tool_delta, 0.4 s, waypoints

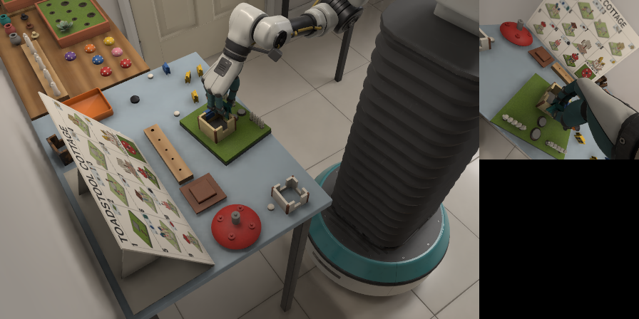R -52 806 766, 0 100 0, -69 0 -73, 8, tips 15 35 124, 23 58 125, 6 57 126, -10 43 56, -22 41 51. Base. Camera 1684, -2 80 60, 100 2 0

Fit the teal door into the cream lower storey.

R500500511500500500492t502522491i498489496m500487494r500499500l500500500 B500500500
